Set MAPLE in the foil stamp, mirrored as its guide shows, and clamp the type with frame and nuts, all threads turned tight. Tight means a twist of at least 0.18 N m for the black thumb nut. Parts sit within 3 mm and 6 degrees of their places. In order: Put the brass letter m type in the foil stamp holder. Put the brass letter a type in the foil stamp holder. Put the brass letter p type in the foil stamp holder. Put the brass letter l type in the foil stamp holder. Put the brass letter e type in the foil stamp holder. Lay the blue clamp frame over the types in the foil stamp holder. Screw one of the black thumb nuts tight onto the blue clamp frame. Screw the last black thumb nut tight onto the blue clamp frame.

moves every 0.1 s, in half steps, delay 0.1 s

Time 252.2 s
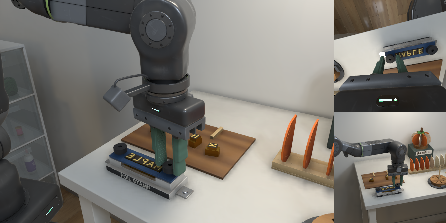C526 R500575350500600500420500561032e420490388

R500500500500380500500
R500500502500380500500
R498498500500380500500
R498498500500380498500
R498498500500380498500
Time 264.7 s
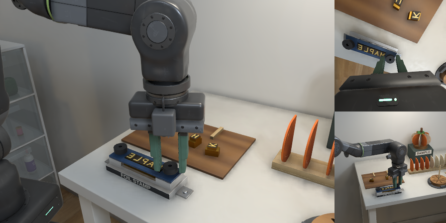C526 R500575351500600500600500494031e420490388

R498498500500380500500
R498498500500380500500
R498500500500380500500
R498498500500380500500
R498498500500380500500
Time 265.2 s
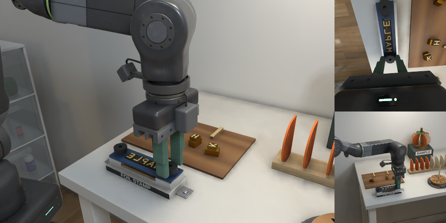C526 R500575351500600500550500587031e420490388

R498498500500380500500
R498500500500380500500
R498500500500380500500
R498498500500380500500
R498498500500380500500
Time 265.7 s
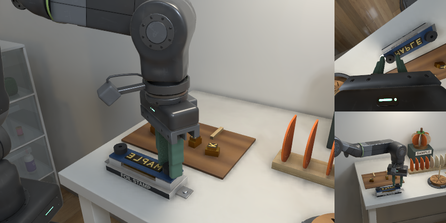C526 R500576350500600500445500583031e420490388

R500498500500380500500
R500498500500378500500
R498498500500378498500
R498500500500380498500
R498498500500380500500
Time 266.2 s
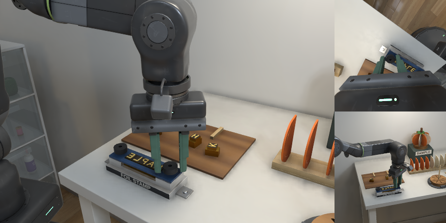C526 R500575350500600500401500487031e420490388

R498498500500380500500
R498498500500406500469
R498500500500454500500
R499500502500488500500
hold
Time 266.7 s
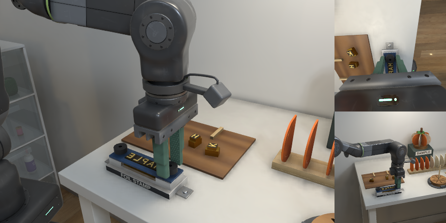C526 R500575350500600500445500416031e420490388

R498498500
hold
R498498500500526500500
R498498500500574500500
R498498500500608500500
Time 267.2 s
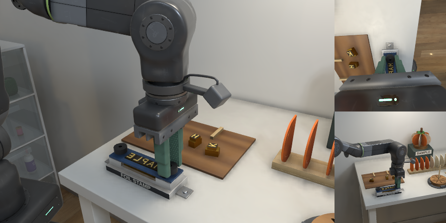C526 R500576350500600500440500420025e420490388

R498498500500618500500
R498498500500620500500
R498498500500620500500
R498498500500620500500
R498498500500620500500
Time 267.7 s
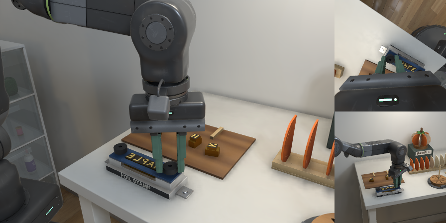C526 R500576350500600500401500512025e420490388

R498498500500620500500
R498498500500620500500
R498498500500622500500
R498498500500622500500
R498498500500620500500
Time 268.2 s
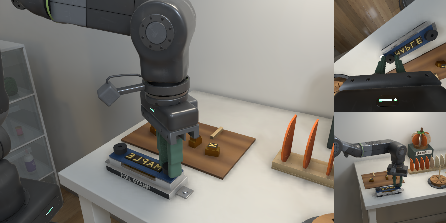C526 R500576350500600500467500594025e420490388

R498498500500620500500
R498498500500620500500
R498498500500620500500
R498498500500620500500
R498498500500620500500
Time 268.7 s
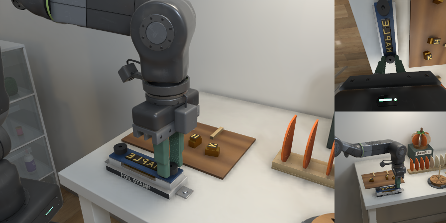C526 R500576350500600500570500572025e420490388

R498498500500620500500
R498498500500620500500
R498498500500620500500
R498498500500622500500
R498498500500622500500
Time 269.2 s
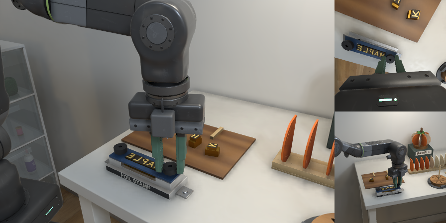C526 R500576350500600500595500470025e420490388

R498498500500620500500
R498498500500620500500
R498498500500620500500
R498498500500594500500
R498498500500546500500
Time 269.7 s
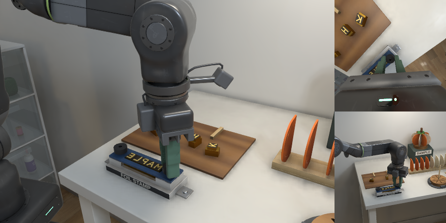C526 R500576350500600500516500401025e420490388

R498498500500512500500
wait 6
R498498500500500500510
R498498500500500500507
hold
hold
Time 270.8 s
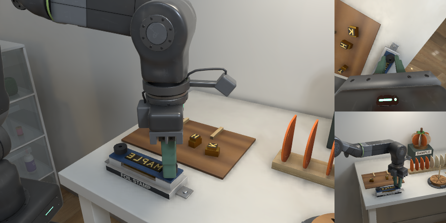C526 R500576350500600500495500400025e420490388

hold
hold
R498498500500478500500
R498498500500436500500
R498498500500406498500
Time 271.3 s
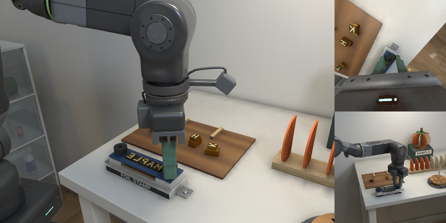C526 R500576350500600500507500400032e420490388

R498498500500396498500
R498498500500394500500
R498498500500394500500
R498500500500394500500
R498498500500396500500
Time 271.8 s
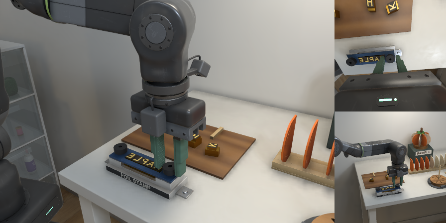C526 R500576350500600500586500449032e420490388

R499498502500396500500
R499498502500394500500
R498500500500394500500
R498500500500394500500
R498498500500394500500
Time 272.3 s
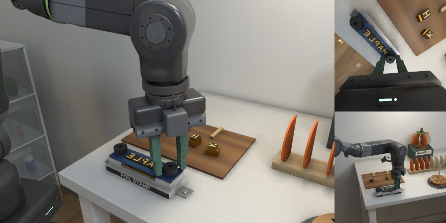C526 R500576350500600500591500542032e420490388

R498498500500396500500
R498498500500418500468
R498498500500458500500
hold
hold
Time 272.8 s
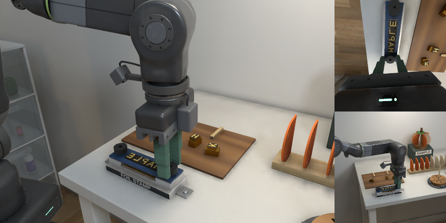C526 R500576351500600500545500589032e420490388

hold
hold
R498500500500528500500
R498500500500574500500
R498500500500606500500
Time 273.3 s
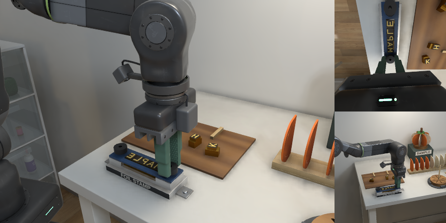C526 R500576351500600500558500582023e420490388

R498500500500616500500
R498500500500618500500
R498500499500618500500
R498500499500618500500
R498500499500620500500
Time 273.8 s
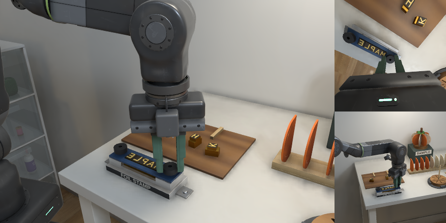C526 R500576351500600500599500489023e420490388

R498500499500620500500
R496500499500618500500
R496500499500592500500
R496500499500548500500
hold
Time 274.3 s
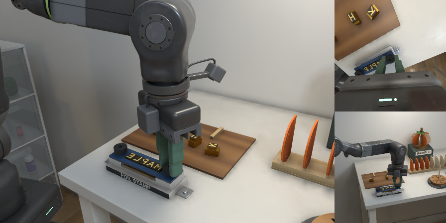C526 R500576351501600500549500413023e420490388

hold
hold
R496500501500500502512
hold
hold
hold
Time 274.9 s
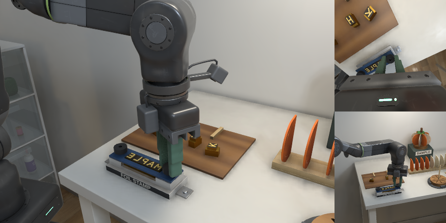C526 R500576351500600500547500412023e420490388

hold
R498498500500500500500
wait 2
R498476500
R500452500499500496525
R511432495491500478500
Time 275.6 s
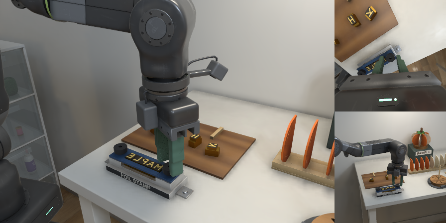C526 R500573351500600500547500412035e419490388

R524420490482500459500
R538406485473500437500
R547404481470500425500
R537420483475500436500
R524446488481500455500
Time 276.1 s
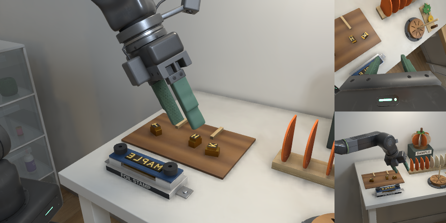C526 R508550347546587481537462415060e400484394

R513472495491500478500
hold
R500500500500500498500
hold
hold
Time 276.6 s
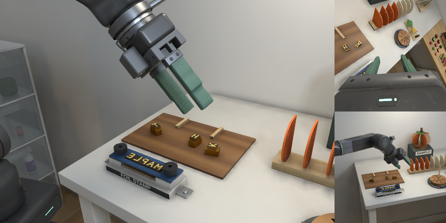C526 R511545346558578476531452418060e393483396

R481496496
R459492493
R438488488
R426490485
R435492487
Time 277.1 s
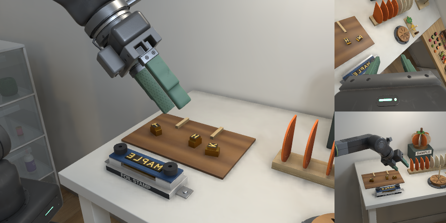C526 R501544344559577476530452418060e387483397

R455494492
R479498497
R493498498
hold
R500500500
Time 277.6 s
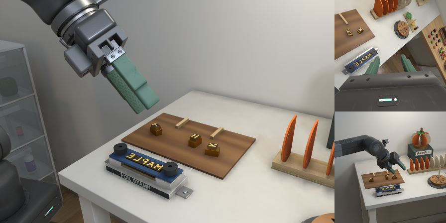C526 R493543342558578476531452418060e379483399

hold
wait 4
R502500500
hold
hold
hold
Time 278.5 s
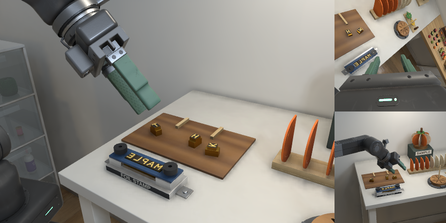C526 R494543342558578476531452418060e379483399

hold
hold
hold
hold
hold
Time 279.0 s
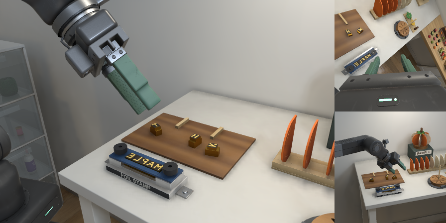C526 R494543342558578476531452418060e379483399

hold
hold
hold
hold
hold
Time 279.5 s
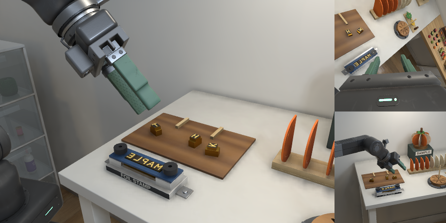C526 R494543342558578476531452418060e379483399

done
